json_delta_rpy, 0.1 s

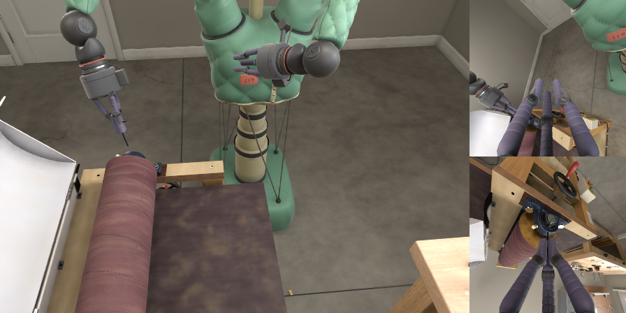R 559 -418 1072, 42 23 -88, -86 41 -30, 3. L 438 -105 1166, -65 -63 -41, -53 77 -35, 20. Camera 1242 -188 1674, -68 6 -73, 9 100 0

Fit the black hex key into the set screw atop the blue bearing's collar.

{"right": {"position": {"x": 0.5, "y": -1.2, "z": -7.2}, "rotation": {"roll": -1.0, "pitch": -0.3, "yaw": -0.5}, "grip": 0.00}}
